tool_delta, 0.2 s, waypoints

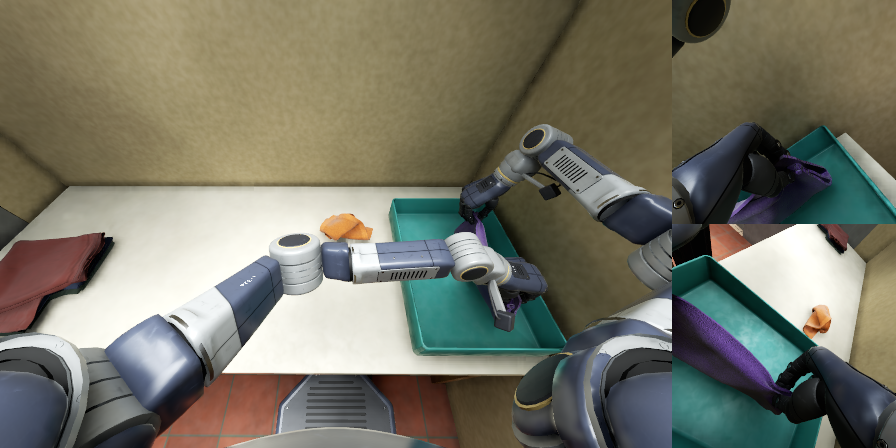R 401 511 421, 29 96 0, -96 29 -1, 3, tips 16 34 124, 22 53 125, 8 52 126, -13 47 122, -27 49 110. L 401 511 187, 32 95 0, -95 32 0, 4, tips 14 -35 125, 22 -54 126, 3 -55 128, -12 -46 122, -27 -49 109. Base. Head 0 52. Camera 693, 0 79 62, 100 0 0

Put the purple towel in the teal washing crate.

R499494521500500500498t505539480i497479490m497488493r500499500l500500500 L499494521500500500496t506458478i497525488m503518490r501504498l500499501 B500500500
